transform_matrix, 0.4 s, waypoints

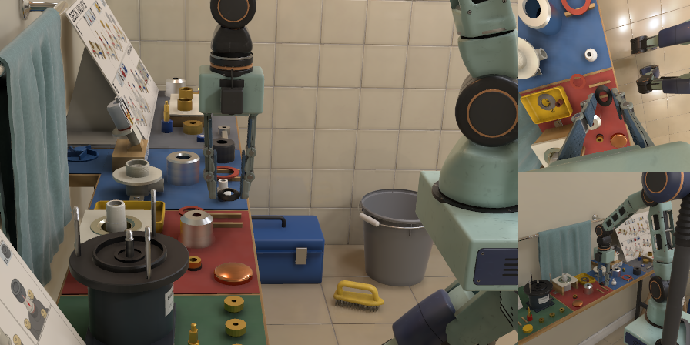R 422 -36 66, 0 0 -100, -100 -1 0, 36. Base. Camera 466 1103 521, -7 -93 -36, -100 7 3
matrix: 0.006 -1.000 0.001 0.422 -1.000 -0.006 0.000 -0.036 0.000 -0.001 -1.000 0.066; gripper: 0.036
base: 0.000 0.000 0.000

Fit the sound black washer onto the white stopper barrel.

matrix: 0.005 -1.000 -0.002 0.450 -1.000 -0.005 0.002 -0.013 -0.002 0.002 -1.000 0.138; gripper: 0.035
